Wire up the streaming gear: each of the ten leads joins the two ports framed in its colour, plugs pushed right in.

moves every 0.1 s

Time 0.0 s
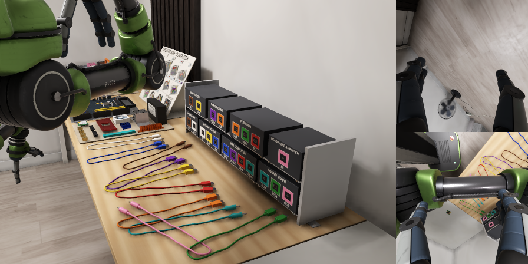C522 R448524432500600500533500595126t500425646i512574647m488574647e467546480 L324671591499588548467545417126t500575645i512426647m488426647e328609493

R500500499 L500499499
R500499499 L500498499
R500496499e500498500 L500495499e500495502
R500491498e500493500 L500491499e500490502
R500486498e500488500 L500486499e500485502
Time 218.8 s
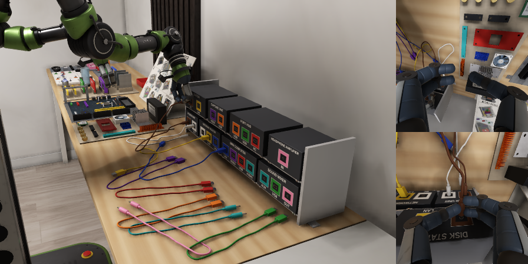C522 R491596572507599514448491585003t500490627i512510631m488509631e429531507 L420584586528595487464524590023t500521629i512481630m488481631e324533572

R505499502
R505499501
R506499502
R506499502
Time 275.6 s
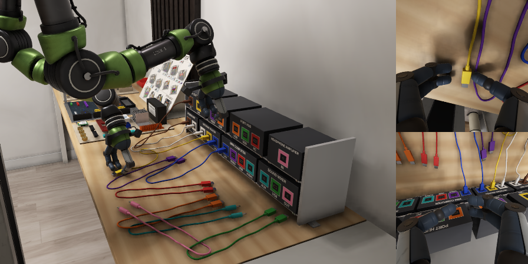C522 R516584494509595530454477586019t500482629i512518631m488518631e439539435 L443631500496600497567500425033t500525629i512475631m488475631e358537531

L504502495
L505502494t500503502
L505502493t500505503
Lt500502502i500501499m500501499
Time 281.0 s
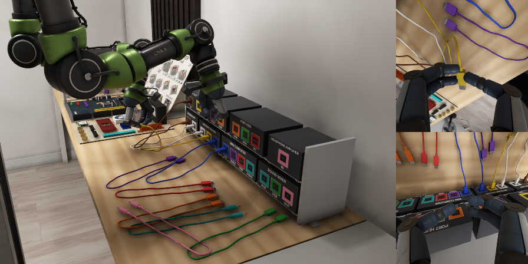C522 R516584494508595530454477586019t500482629i512518631m488518631e439539435 L458601522509599511449514415007t500511626i512488630m488487630e375540525

L509491521510536481500
L509492520512537483500
L509493519513538486500
L509493519514538489500
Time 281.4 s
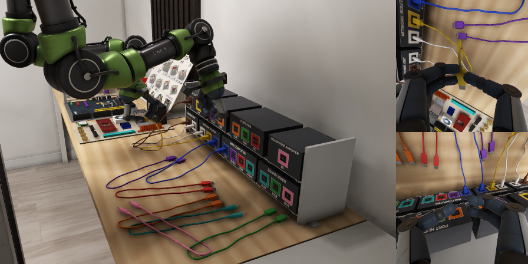C522 R516584494509595530454477586019t500482629i512518631m488518631e439539435 L462598530534593513424536446007t500511626i512488630m488487630e370539525

L509493518515539493500
L509492518516539496500
L509492518516539499500
L509490518515539501500
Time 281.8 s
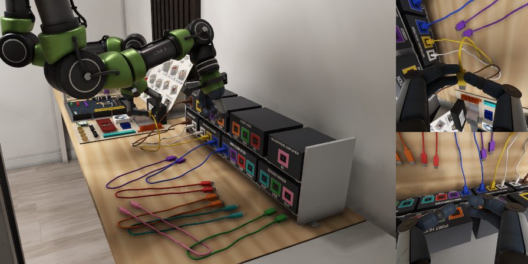C522 R516584494509595530454477586019t500482629i512518631m488518631e439539435 L465596536546588510412547493007t500511626i512488630m488487630e369539525

L509488517514539504500
L510485516513539507500
L514484514512539510500
L519486512510539513500
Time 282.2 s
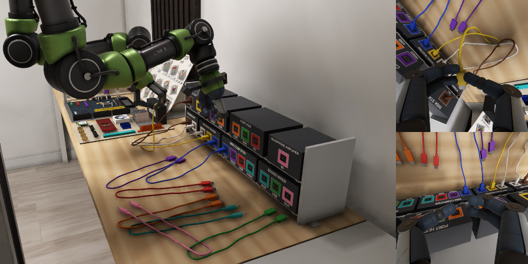C522 R516584494509595530454477586019t500482629i512518631m488518631e439539435 L468592541544590504415540535007t500511626i512488630m488487630e374540525

L526490513506538516500
L531494514503536518500
L535497516501536517500
L536501517499536513500
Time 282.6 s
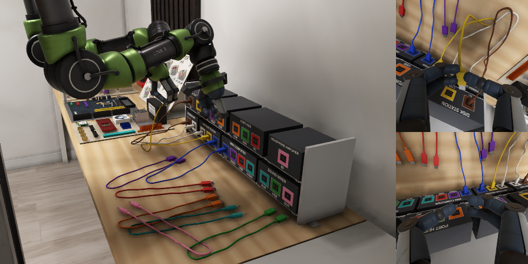C522 R516584494509595530454477586019t500482629i512518631m488518631e439539435 L479589547524597492437521575007t500511626i512488630m488487630e391539527

L533508516499534507500
L527515513499530503500
L522517511499521500500
L518515509500512499500
